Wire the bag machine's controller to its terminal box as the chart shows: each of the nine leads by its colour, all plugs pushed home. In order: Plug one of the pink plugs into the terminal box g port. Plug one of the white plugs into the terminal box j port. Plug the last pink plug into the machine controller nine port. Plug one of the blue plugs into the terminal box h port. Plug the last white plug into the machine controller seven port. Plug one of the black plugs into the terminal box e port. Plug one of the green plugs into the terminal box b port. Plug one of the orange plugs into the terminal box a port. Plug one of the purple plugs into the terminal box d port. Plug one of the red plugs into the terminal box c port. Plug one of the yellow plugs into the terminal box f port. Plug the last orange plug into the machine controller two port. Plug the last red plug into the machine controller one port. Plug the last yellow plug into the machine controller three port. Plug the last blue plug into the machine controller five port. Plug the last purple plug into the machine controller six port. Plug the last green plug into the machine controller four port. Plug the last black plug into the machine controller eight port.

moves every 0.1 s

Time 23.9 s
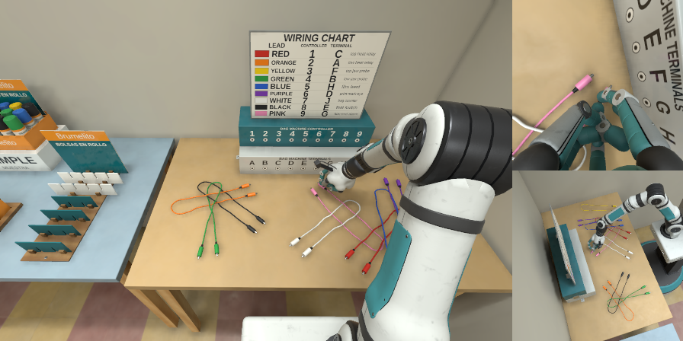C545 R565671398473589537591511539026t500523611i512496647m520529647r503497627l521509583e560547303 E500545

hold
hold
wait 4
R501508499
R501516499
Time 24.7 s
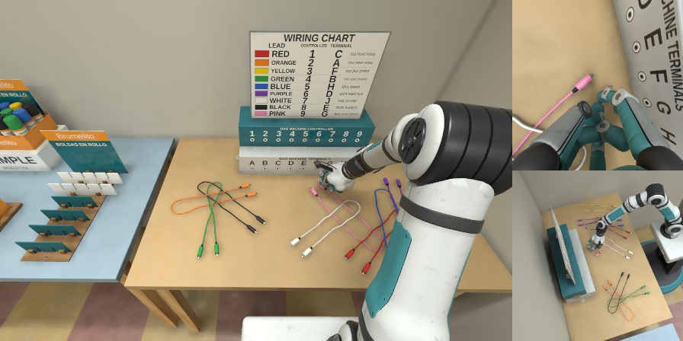C545 R565672398474589537591511540027t500523610i512496647m521530647r503497627l521510583e560547304 E500545

R500516499
R500511499
R500506498
hold
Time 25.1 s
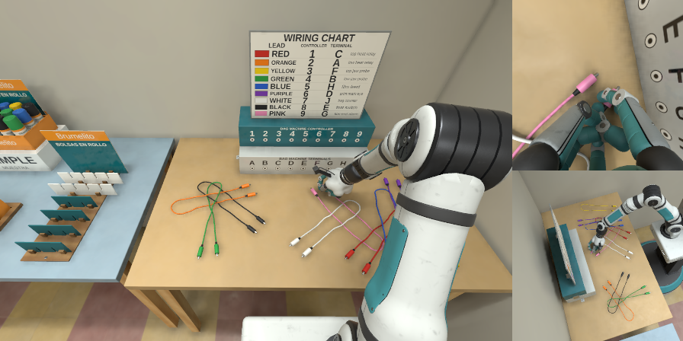C545 R565678398473589537591511539027t500523609i512496647m521530647r503497627l521509583e561549306 E500545

hold
Rt500505491
Rm496493500
hold
Rm496493500
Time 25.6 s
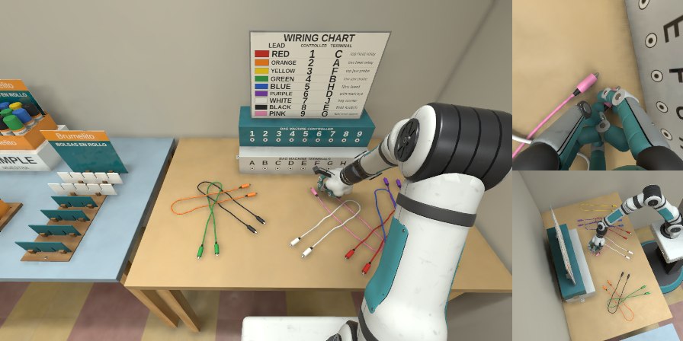C545 R565678398473589537591511539024t500523610i512496647m519526647r503497627l521509583e561549307 E500545

Rm497495500
Rm497497500
Rm496496499
Ri500501500m495495498
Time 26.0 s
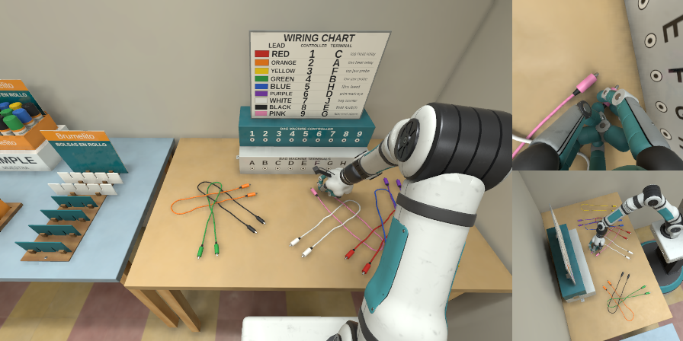C545 R565678398473589537591511539021t500523609i512495647m517522647r503496627l521509583e561549306 E500545

Ri500502500m494494498
Ri500503500m494495497
Ri500504499
Ri500505499m496497497
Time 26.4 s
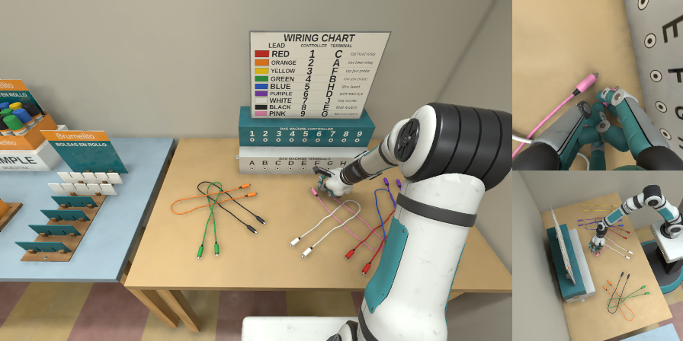C545 R565678398474589537591511539019t500523609i511495647m514520646r503496627l521509583e561549306 E500545

Ri501506499m498498498
Rm500499498
Ri502507500m502499499
R501498500i503506500m504499500
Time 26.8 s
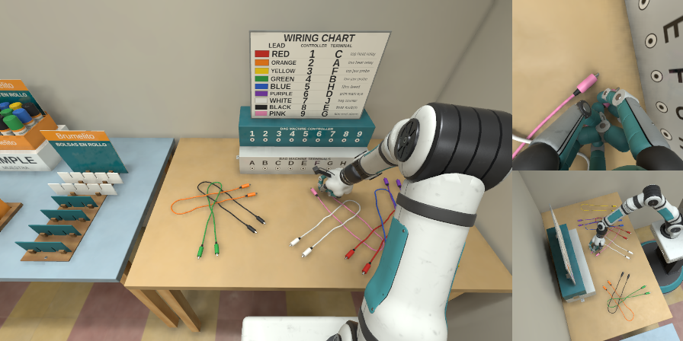C545 R565678398473589537591511540020t500523610i511497646m515522646r503496627l521509583e561549306 E500545

R501497500m504497500
R501495499i502502500m503495501
R500492499
R500490499
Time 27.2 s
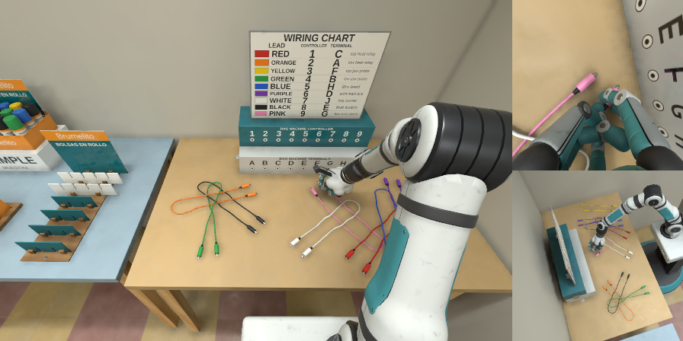C545 R565676398473589537591511539023t500523609i514498647m520523648r503496627l521509583e560548305 E500545

R500489499
R500488499
R501488499
R501493499
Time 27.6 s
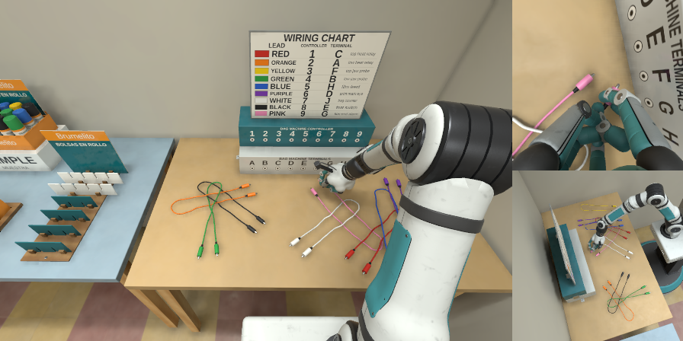C545 R565671398474589537591511539022t500523610i514498647m520522648r503496627l522509583e560547303 E500545

hold
R500499500
hold
hold
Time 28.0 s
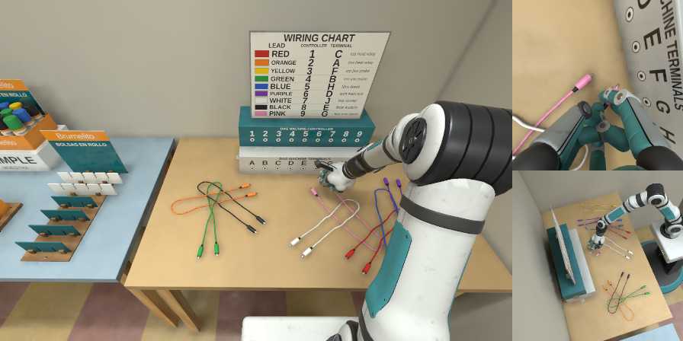C545 R565671398473589537591511539022t500523609i514498647m520522648r503496627l521509583e560547303 E500545

hold
hold
R502499500500508500500
R503498502500516500500
R504498503500520500500
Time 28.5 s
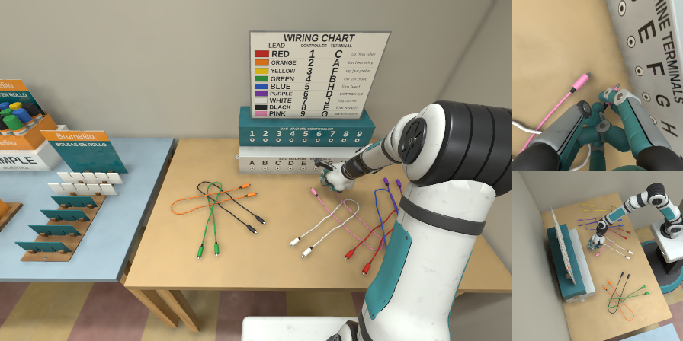C545 R566671398478589539595511528022t500523610i514498647m520522648r503496627l522509583e559546302 E500545

R504498503500521500500
R504498503499522500500
R504498504499522500500
R504498506500520499500
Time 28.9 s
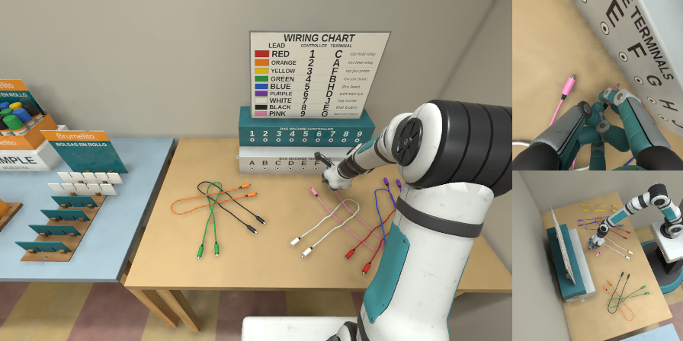C545 R568671400492590543599511496022t500523609i514498647m520522648r503496627l521509583e556545301 E500545

R505498507500519499500
R504500509500514500500
R502501511500508500500
R501501508
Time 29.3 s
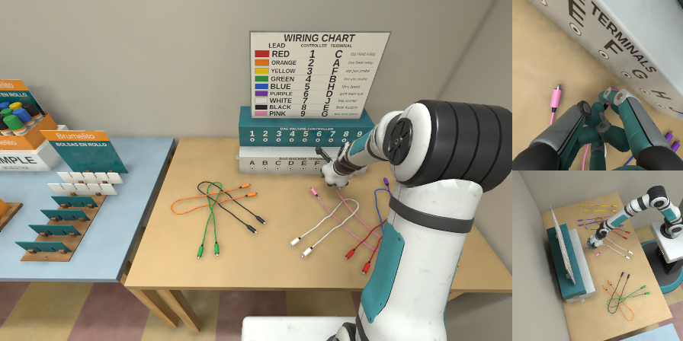C545 R570671405501590544596511475023t500523610i514498647m520522648r503496627l522509583e555546303 E500545

R500500502500501500500
R501499499
hold
hold
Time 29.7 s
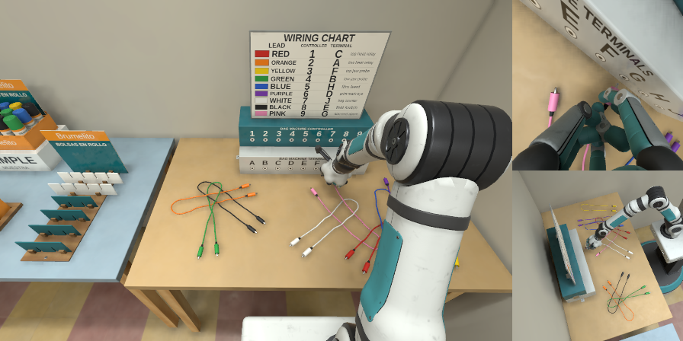C545 R570671406502590544596511475023t500523609i514498647m520522648r503496627l521509583e555546304 E500545

R500499499
hold
hold
hold
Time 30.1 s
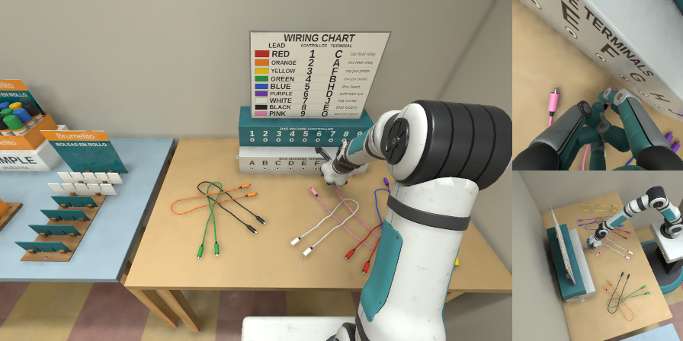C545 R570671406502590544596510475023t500523609i514498647m520522648r503496627l522509583e555546304 E500545

R499498502498505500500
R499498505497509501500
R499498507497508501500
R500498507497506500500
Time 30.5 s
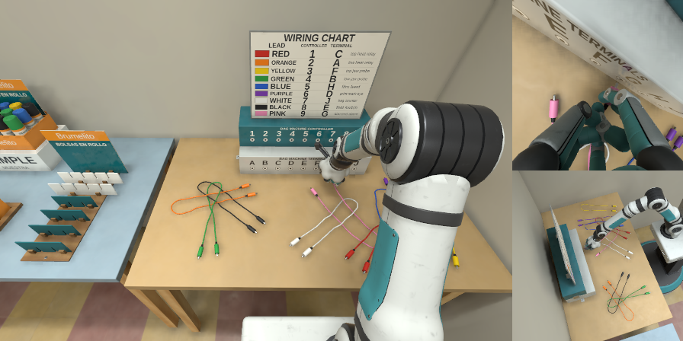C545 R570671408505592539593510464023t500523609i513498647m520522648r503496627l521509583e554547306 E500545

R500498506
R500499504
R501499503
R501499502
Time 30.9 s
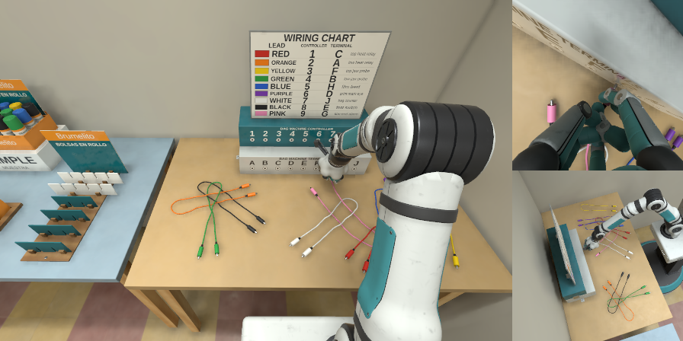C545 R570670410506592538592509463022t500523609i514499647m520520648r503496627l522509583e554549307 E500545

R500499502
R500499501i498496500m496502499
hold
R501499500r506492489
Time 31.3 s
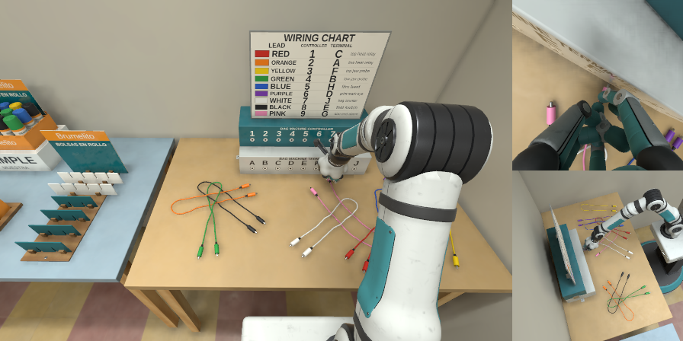C545 R570670411506592538592509463020t500523609i512497647m516521647r503496627l522509583e554549308 E500545

Ri499499500
hold
Rr506492489
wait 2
R507497494502493500500
R514495489503485500500
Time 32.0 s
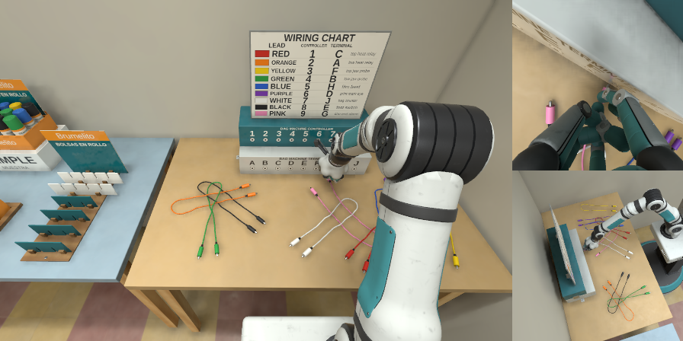C545 R571670410505592540594510467020t500523610i512496647m515521647r503496627l522509583e555548307 E500545

R518493488503482500500
R517493489503483500500
R515495490503484500500
R513496491503486500500
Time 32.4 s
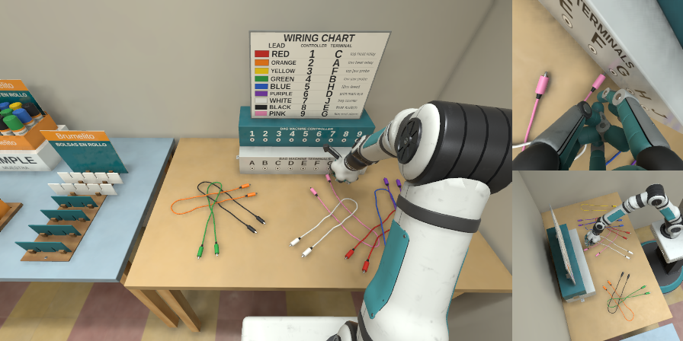C545 R577668406494590544599511492020t500523609i512496647m515521647r503496627l522509583e559547303 E500545

R509496494502491501500
hold
R500499499500499500500
hold
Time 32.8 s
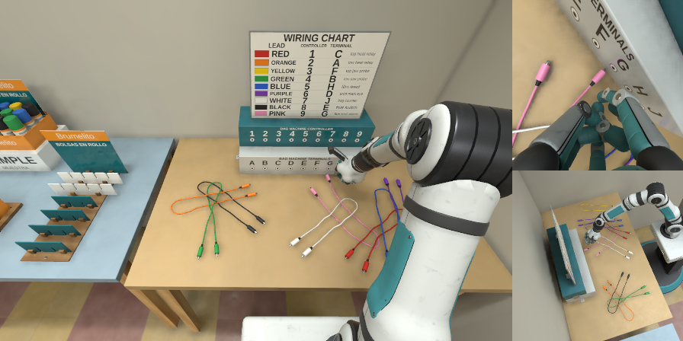C545 R579667404490589545599511500021t500523610i512496647m515521647r503496627l522509583e561546302 E500545

hold
Rm502502500
Rm505506500
Rm505506500
Rm505507500
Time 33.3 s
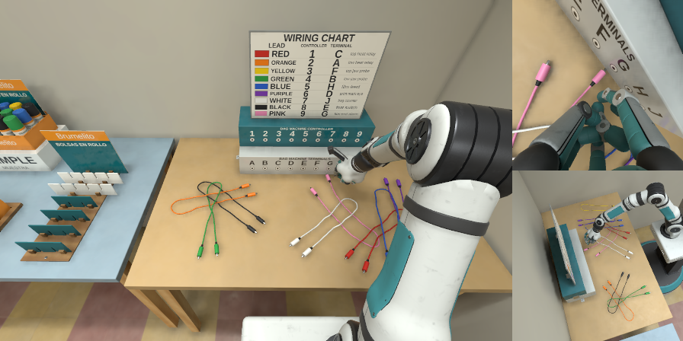C545 R579667404490589545599511500024t500523609i512496647m519525647r503496627l522509583e561546302 E500545

hold
hold
hold
hold
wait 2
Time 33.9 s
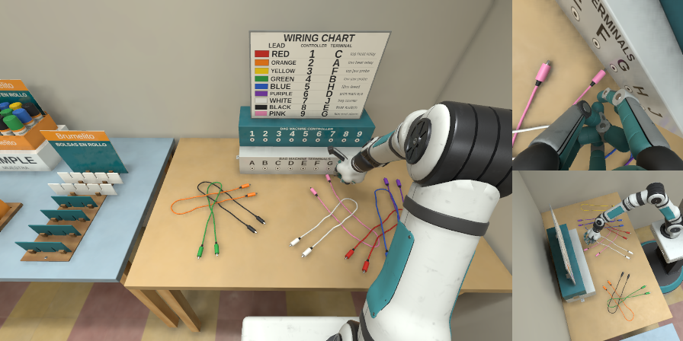C545 R579667404490589545599511500028t500523610i512496647m522530647r503495627l522509583e561546302 E500545

R491505504500503500500
R482511508500507500500
R480516510500508500500
R483519509500507500500
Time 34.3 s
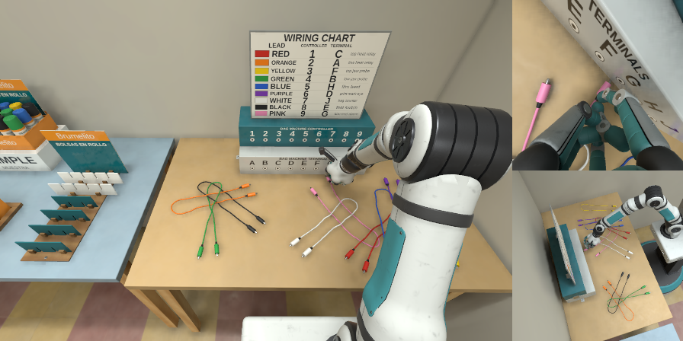C545 R573673408494589545599511491028t500523609i512496647m522530647r503496627l522509583e558548306 E500545

R490518505
R497514500
R500507498
R501502499
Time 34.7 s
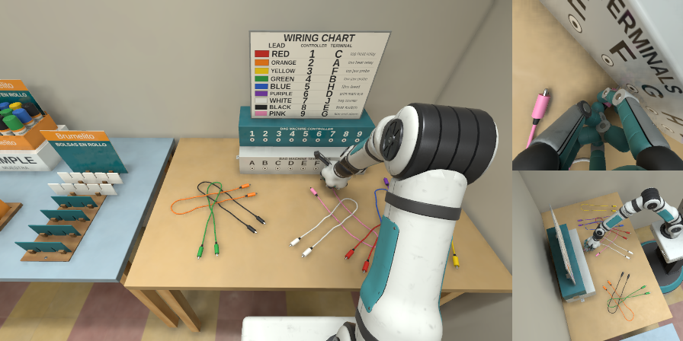C545 R571678409495589545599511489028t500523610i512496647m522530647r503496627l522509583e558551310 E500545

hold
hold
Rm498498500
Rm496495501
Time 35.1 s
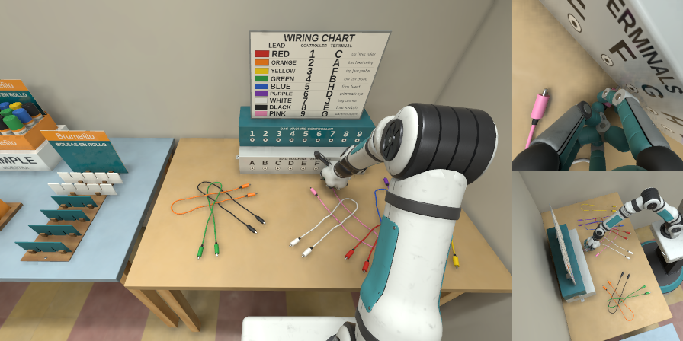C545 R571678409495589545599511489027t500523609i512496647m521529647r503496627l522509583e558551310 E500545

hold
Rm496495501
Rm496495501
R500499499500501500500m496495501
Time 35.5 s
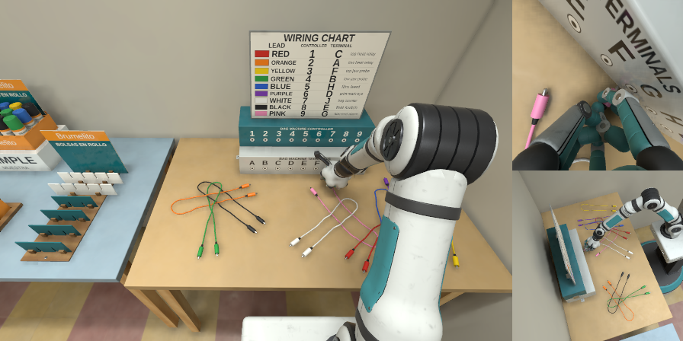C545 R571678409495589545599511489023t500523610i512496647m518524648r503496627l522509583e558551310 E500545

Rm496495501
Rm496495500
Rm495494500
Rm494494499
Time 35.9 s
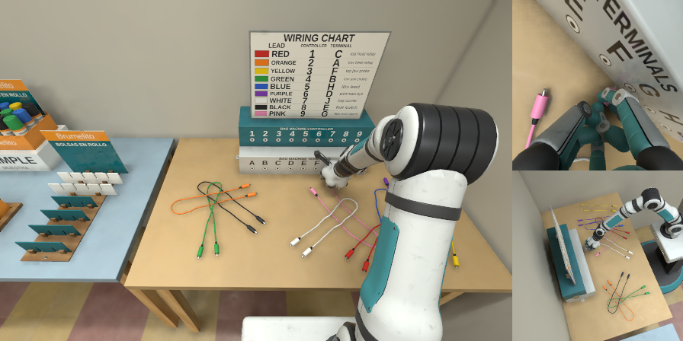C545 R571677409496589546599511488021t500523609i512496647m516521650r503496627l522509583e557551310 E500545

Ri500501500
hold
Ri500503500
R499501498
R499496497i500504500
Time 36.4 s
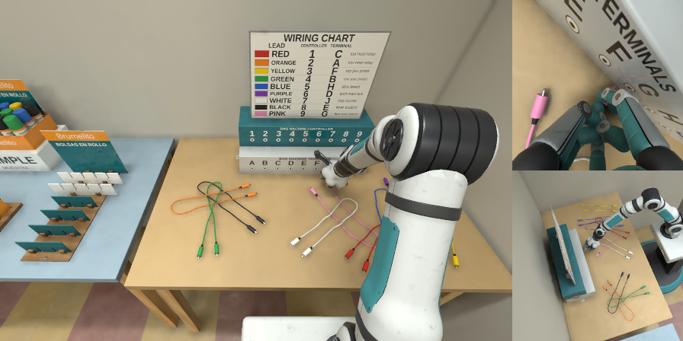C545 R571677409496589546599511488020t500523609i511496647m516520650r503496627l522509583e557551309 E500545

R499490496499501501500
R500486495499505500500i500504500
R500486493499508500500i501504500m497495499
R500488493499509500500m496495499
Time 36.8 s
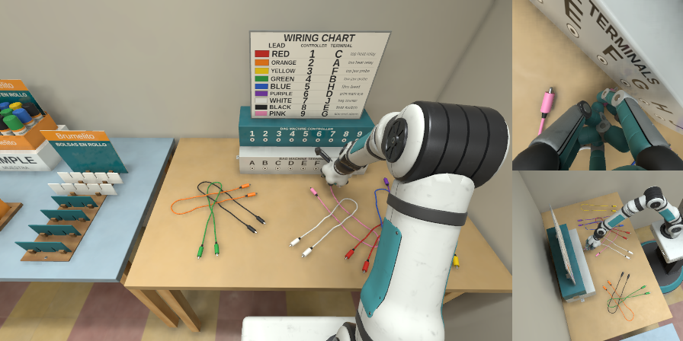C545 R571673407499589545598511482019t500523609i511496647m512521650r503496627l522509583e556548306 E500545

R500491494499508500500i502504499
R500494496m496494498
R500498498500502500500i503503499
hold
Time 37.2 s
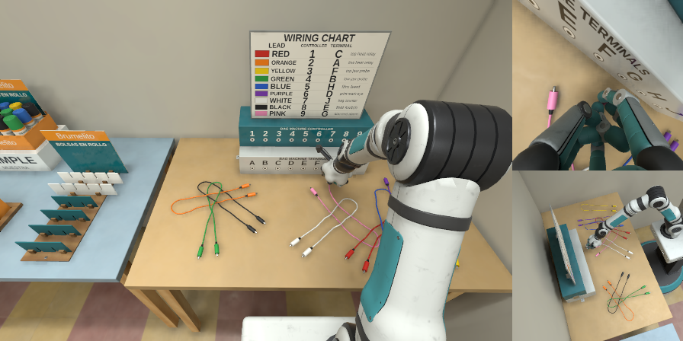C545 R571670406502590544596511474017t500523609i513497647m509519650r503496627l522509583e555546303 E500545

hold
Ri498497501
Rr506492489
hold
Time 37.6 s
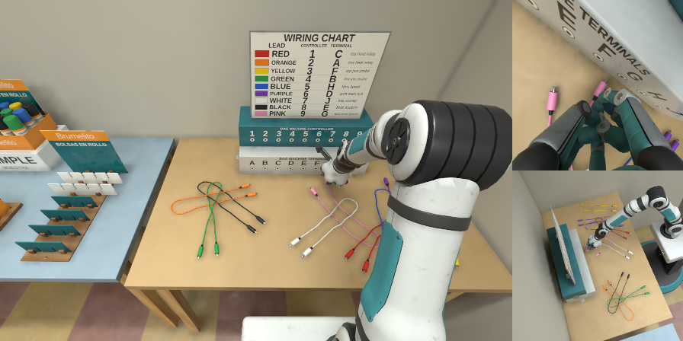C545 R571670406502590544596511474015t500523610i513497647m508515649r503495627l522509582e555546303 E500545

hold
R504495493501498500500
R508491487501496500500t500505491r506492489
R509490487501496500500
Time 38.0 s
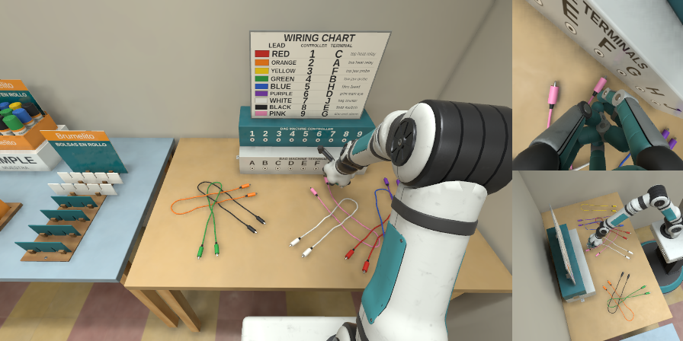C545 R572669403501589545597511477015t500523609i512496647m508515649r503495627l522509583e555545301 E500545

R507493489501496500500t500505491
R504496494
hold
R500499499
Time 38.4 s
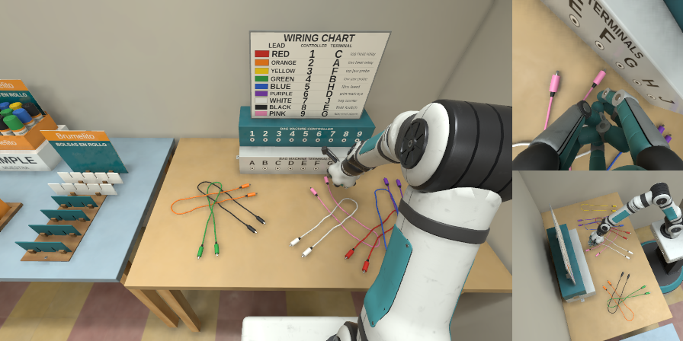C545 R574667401499589545597511480015t500523610i512496647m508515649r503495627l522509582e556543298 E500545

hold
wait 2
Rt500505491m506504500
hold
hold
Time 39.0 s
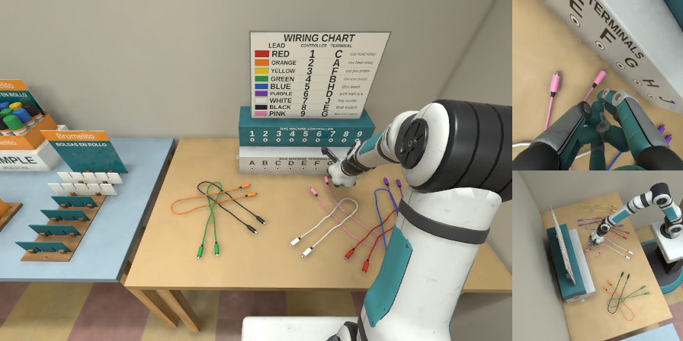C545 R574667401499589545597511480018t500523609i512496647m512518649r503495628l522509583e556543298 E500545

Rt500505491m505505500
Rm504505500
Rt500505491m504505499
Rm504505499
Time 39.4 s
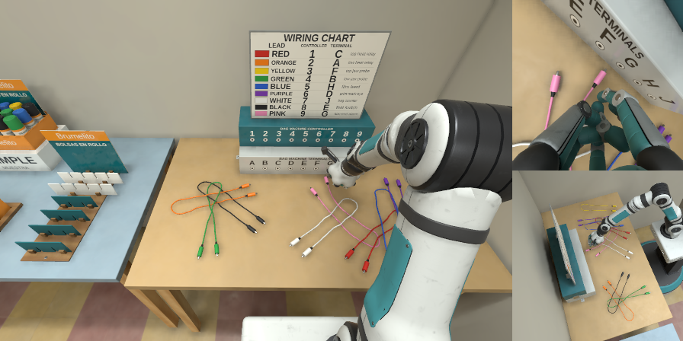C545 R574667401499589545597511480022t500523610i512496647m517523648r503495627l522509582e556543298 E500545

Rm504505499
Rm504505499
Rm503505499
hold
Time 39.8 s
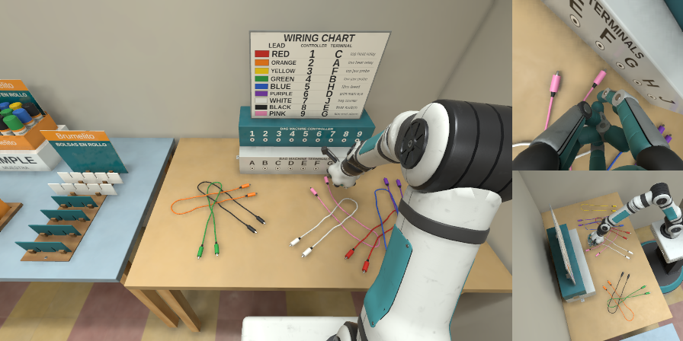C545 R574667401499589545597511480026t500523609i512496647m520527647r503495627l522509583e556543298 E500545

Rt500505491
R500500500m501501500
R495505505500497498500t500505491
R489512511500494496500
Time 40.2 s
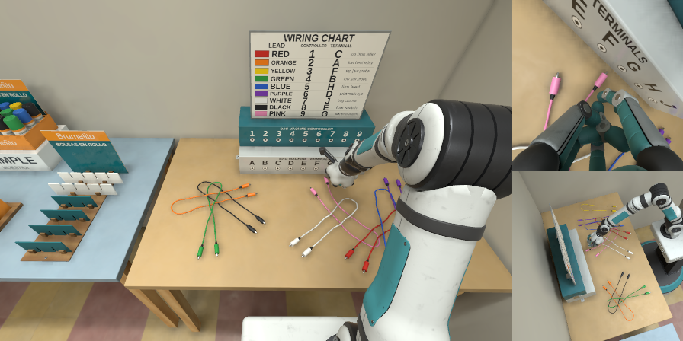C545 R572669402500589545598509483028t500523609i512496647m521529647r503495627l522509583e555544299 E500545

R487518513500494496500
R489521511500495496500
R494519505501497496500
R498514501501499496500
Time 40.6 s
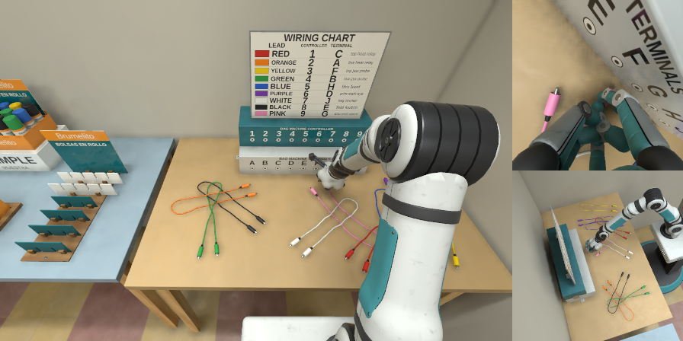C545 R569677406503589545599503489028t500523608i512496647m521529647r503495627l522509583e555548307 E500545

hold
R500501499500500499500
Ri500500499
hold
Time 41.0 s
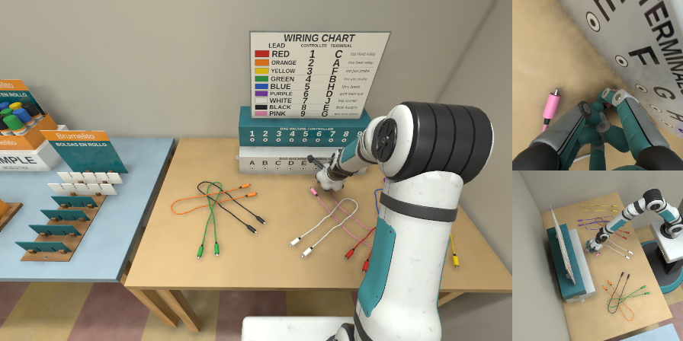C545 R568678406504589545599501489028t500523609i512496647m521529647r503495627l522509582e554549308 E500545

hold
Ri499500499
R501499499i499500500
hold
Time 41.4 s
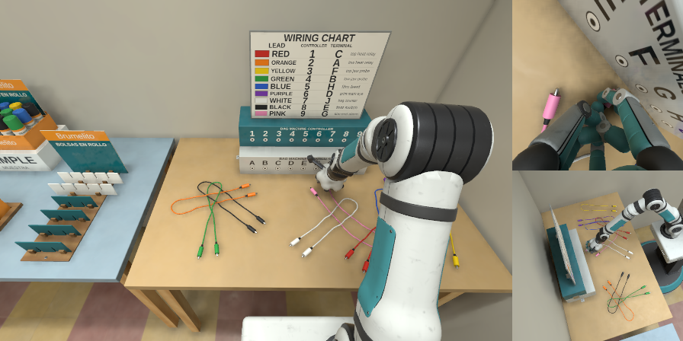C545 R569679406504589545599501489028t500523609i511496646m521529647r503495627l522509582e554549308 E500545

Rr506493489
Ri500500501
R501500499
hold
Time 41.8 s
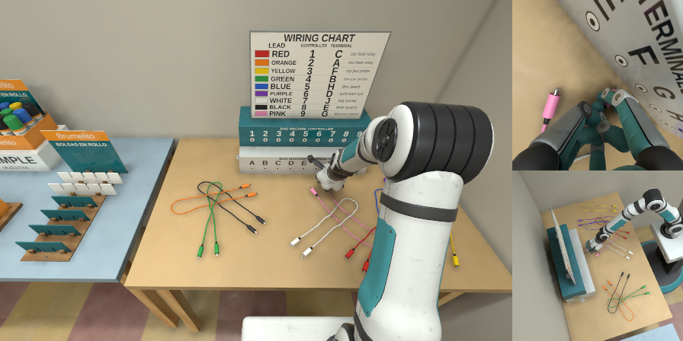C545 R569678406504589545599501489028t500523609i511496647m521529647r503495627l522509582e554549308 E500545

R501500499i501500501m496495501
Ri502501501
Rm496495501
Rm495493500
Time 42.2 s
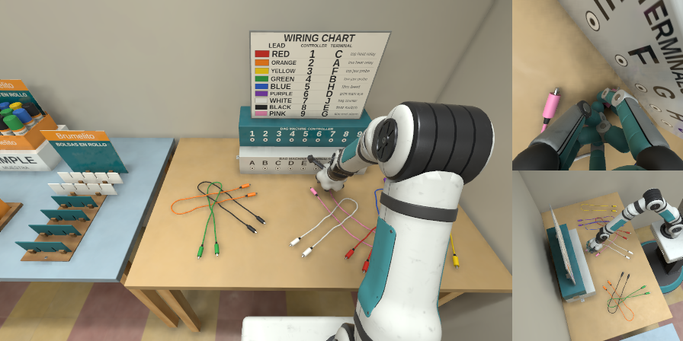C545 R569678406504589545599501489024t500523610i511496647m518525648r504495627l522509582e554549308 E500545

Ri503502500m495493499
hold
Ri503502499m494491497
Rm493491497
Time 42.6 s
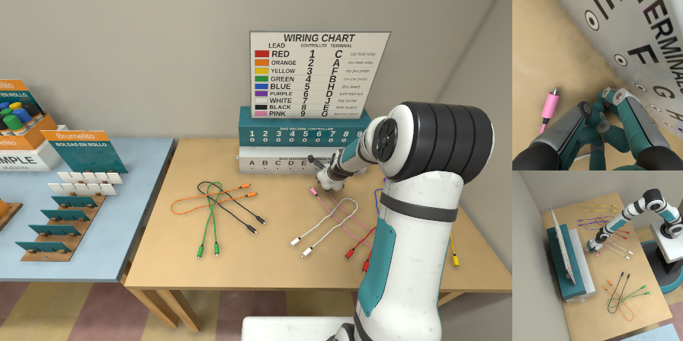C545 R569678406504589545599501489021t500523608i513496646m516521648r503495627l522509582e554549308 E500545

Ri501502500m493490496
Ri500503501m492489495
Ri498504501m491489494
Ri497507500
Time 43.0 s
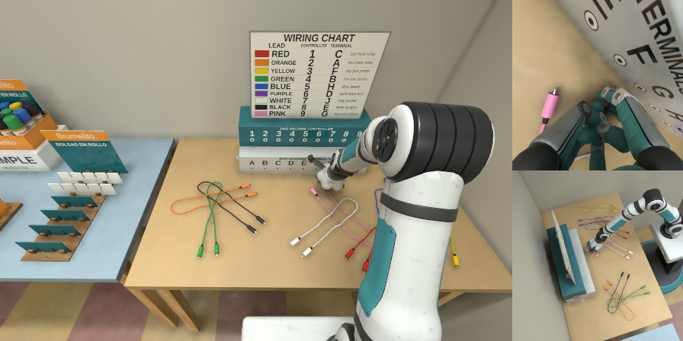C545 R569678406504589546599501489019t500523610i511494647m513519647r504495627l522509582e554549308 E500545

Ri498509500m492490494
R500496498i499511498
R502489498m495490494
R506483498i504510499m498489495
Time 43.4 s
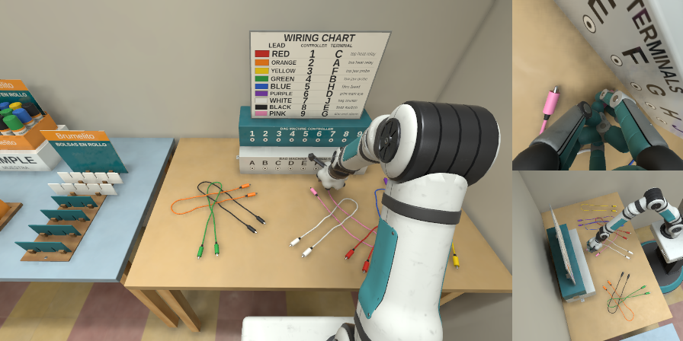C545 R569675406504589545599501489018t500523608i509495647m510520647r503495627l522509582e554548307 E500545

R509483497i509508500m501488495
R509487497i510508500m503487495
hold
hold
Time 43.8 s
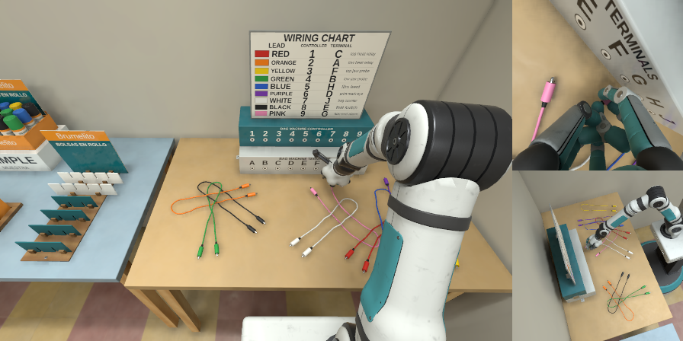C545 R572671405504589545599501489020t500523609i516494648m516518647r504495627l522509582e555546304 E500545

hold
hold
hold
R502499500501493500500
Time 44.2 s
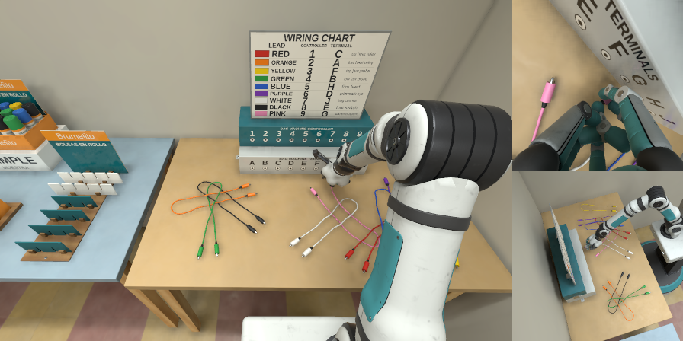C545 R572671405504589545600501491020t500523608i517493648m516518647r504495627l522509582e555546304 E500545

R503499501502487500500
R504500501503485500500
R504500502503485501500
R503499501502490501500
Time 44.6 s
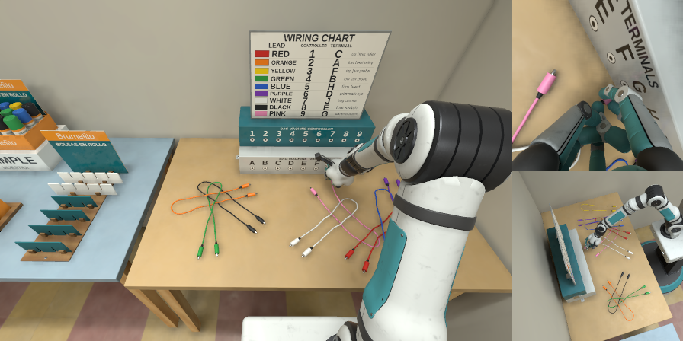C545 R573671407493587548599501512020t500523609i517493648m516518647r504495627l522509582e558547304 E500545

hold
R500499499
hold
hold
Ri494503500m495501500
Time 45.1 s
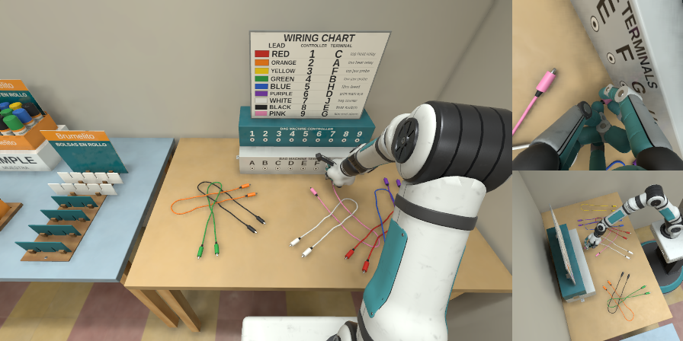C545 R573671407492587549599502513020t500523608i517493648m516518647r504495627l522509582e558547304 E500545

Rm492502500
Rm490501499
Rm492499499
Ri497502499m497496498
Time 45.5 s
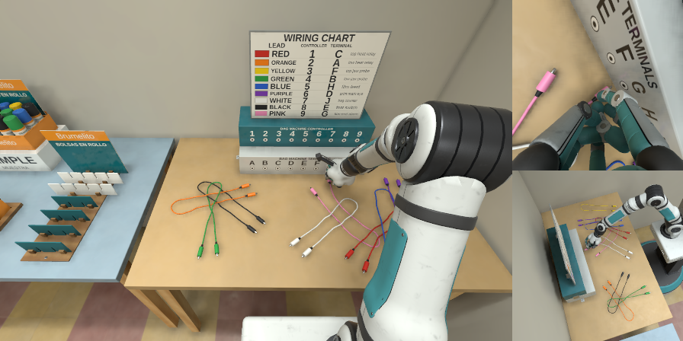C545 R573671407492587549599501513018t500523609i512496648m507520646r504495627l522509582e558547304 E500545

Rm504498500
Rm506499500
Rm506500501
hold
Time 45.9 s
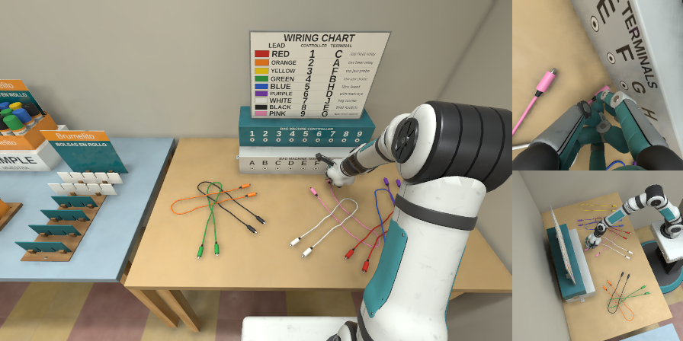C545 R573671407492587549599501513018t500523609i510497647m512518646r504495627l522509582e558547304 E500545

hold
Rt500504491
Rt500504491
R501499499500501500500
R502496496499507501500
R504493493498514502500
